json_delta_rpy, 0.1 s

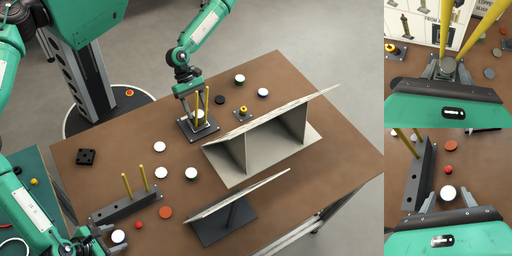R 686 -468 20, 11 69 -71, 99 -16 0, 64. L 595 27 84, 67 -24 -71, -33 -94 1, 56. Camera 1061 -548 1080, -36 42 -83, 76 65 0

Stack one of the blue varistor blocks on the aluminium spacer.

{"right": {"grip": 0.22}}
